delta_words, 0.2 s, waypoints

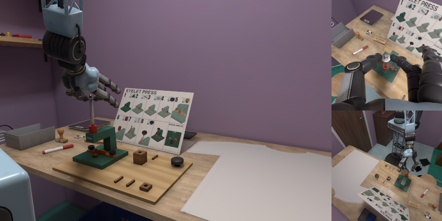R -286 130 840, -5 63 78, 100 0 6, 19, tips 0 -25 175, 30 99 175, 0 18 178, -30 95 176. Base. Camera 405, 0 21 98, 100 0 0

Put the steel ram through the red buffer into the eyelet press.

R down 5 near 1 close 15t500515494i500500500m500477490r500500500 B500500500
